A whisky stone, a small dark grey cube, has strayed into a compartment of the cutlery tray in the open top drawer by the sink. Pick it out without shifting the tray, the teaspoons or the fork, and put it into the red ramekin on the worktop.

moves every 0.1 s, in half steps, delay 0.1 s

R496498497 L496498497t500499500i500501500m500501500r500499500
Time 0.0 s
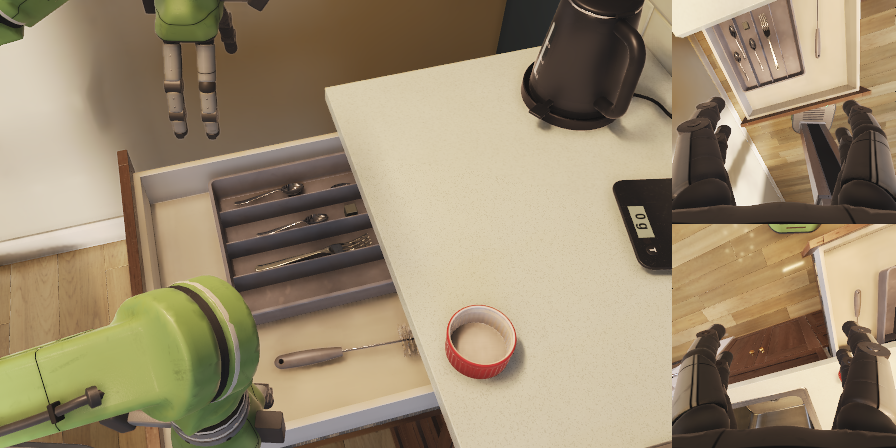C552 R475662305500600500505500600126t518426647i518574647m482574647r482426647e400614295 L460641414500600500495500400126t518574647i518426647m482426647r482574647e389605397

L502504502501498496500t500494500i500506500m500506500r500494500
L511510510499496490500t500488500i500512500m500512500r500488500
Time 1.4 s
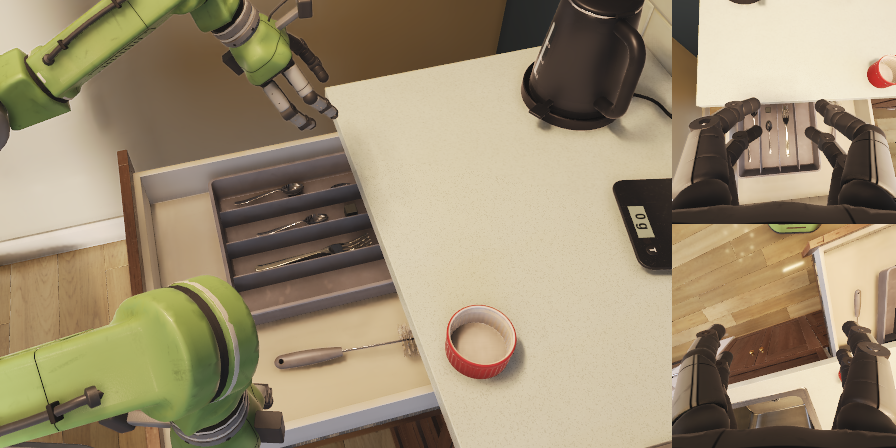C552 R475662305500600500505500600126t518426647i518574647m482574647r482426647e400614295 L493669438560580507519494402058t518539647i518466647m482466647r482534647e387642404

L518516515502496484500t500494499i500513498m500513498r500487498
L505506505501498492500t500498500i500501500m500501500r500499500
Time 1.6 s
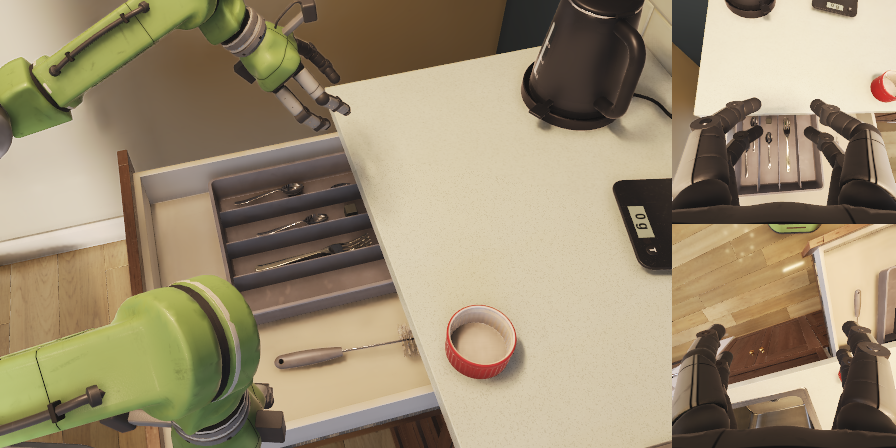C552 R475662305500600500505500600126t518426647i518574647m482574647r482426647e400614295 L495671439564576508520494402052t518535647i518467647m482467647r482533647e387643404

Lt500495499i500505499m500505499r500495499
Lt500498500i500495500m500495500r500505500
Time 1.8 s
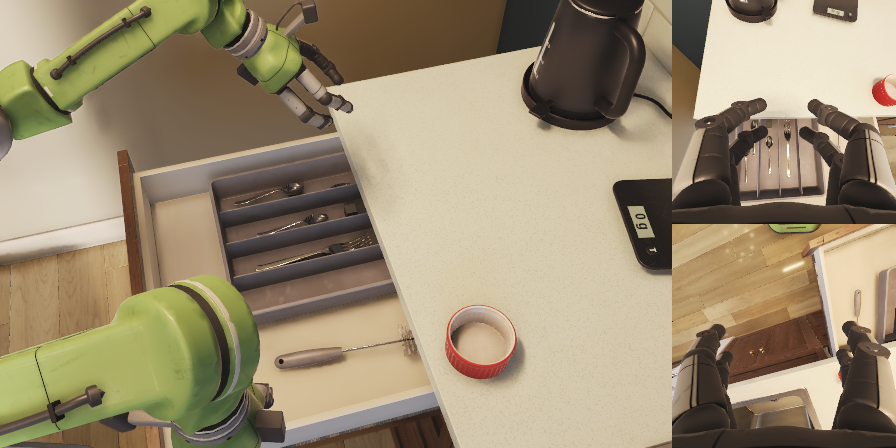C552 R475662305500600500505500600126t518426647i518574647m482574647r482426647e400614295 L496671440565575509520493402046t518533647i518471646m482471646r482529646e386645404

Lt500499500
hold
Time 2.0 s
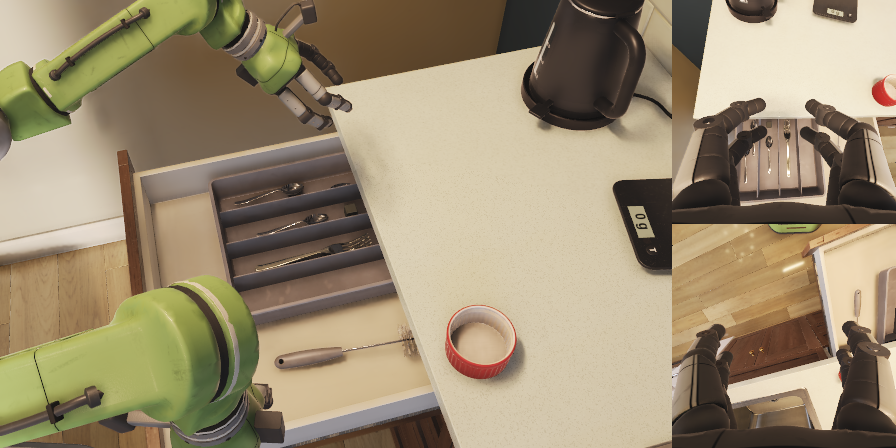C552 R475662305500600500505500600126t518426647i518574647m482574647r482426647e400614295 L496671440565575509520493402046t518531646i518470646m482470646r482530646e386645404

hold
L497496496
hold
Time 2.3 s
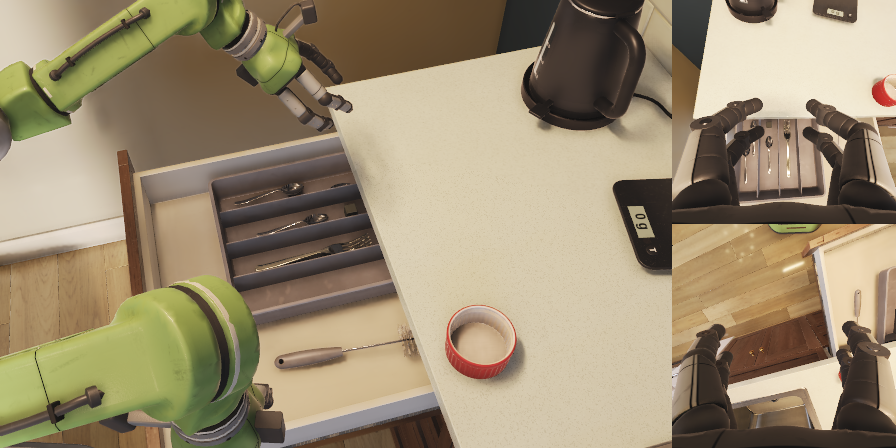C552 R475662305500600500505500600126t518426647i518574647m482574647r482426647e400614295 L496671440565575509520493402048t518532647i518468646m482468646r482532646e386645404

hold
hold
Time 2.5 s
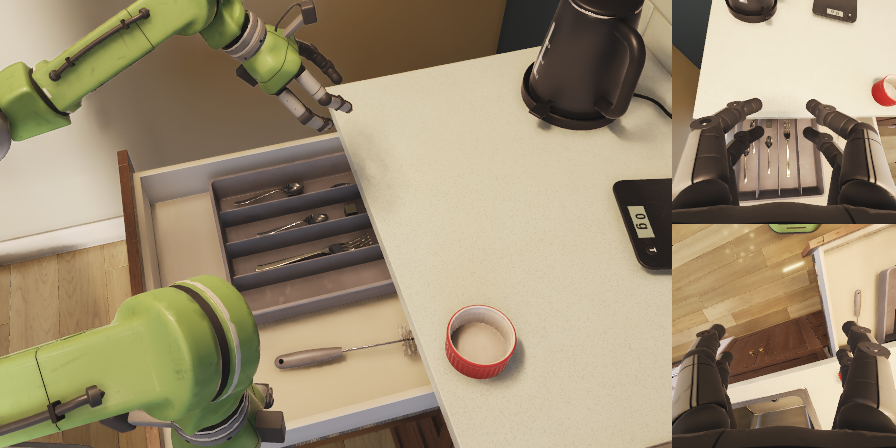C552 R475662305500600500505500600126t518426647i518574647m482574647r482426647e400614295 L496671439565575509520493402048t518532647i518468646m482468646r482532646e386645404

hold
R498506500 L496504497
R498514500e504516501 L496512497e504514501
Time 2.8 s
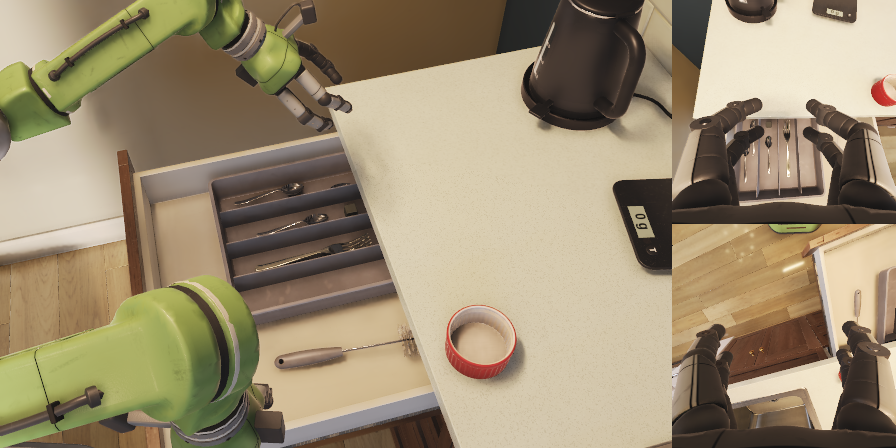C552 R475662305500600500505500600126t518426647i518574647m482574647r482426647e400614295 L496671439565575509520493402048t518532647i518468646m482468646r482532646e386645404

R496526497e504528501 L498524498e504526501
R496534497e504538501 L498534498e504536501
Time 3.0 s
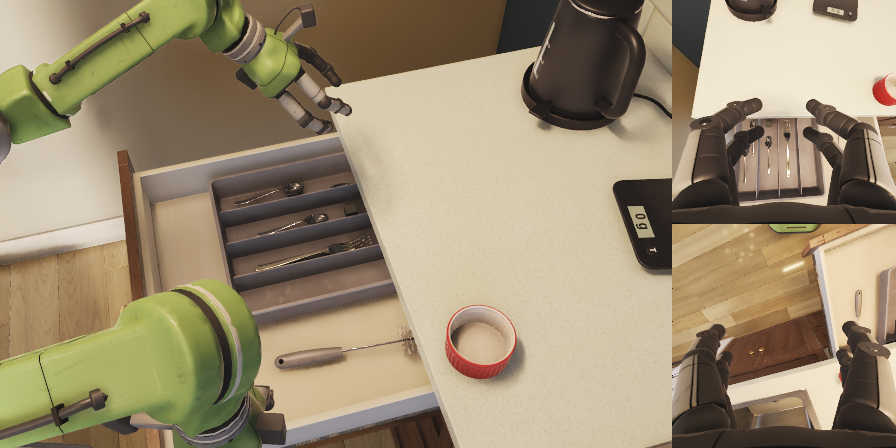C552 R475664305500600500505500600126t518426647i518574647m482574647r482426647e400615295 L496673439565575509520493402048t518532647i518468646m482468646r482532646e386646404

R498542498e504544501 L498542498e504544501
R498552498e504552501 L496552497e502552500
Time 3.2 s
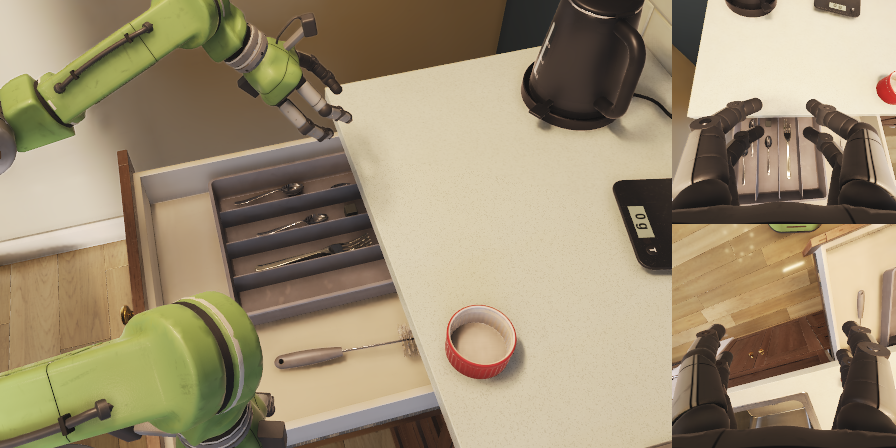C552 R475669305500600500505500600126t518426647i518574647m482574647r482426647e400622295 L496679439565575509520493402048t518532647i518468646m482468646r482532646e386652404

R496558497e502556500 L498558500e502554500
R496556497e502554500 L498554500e502550500
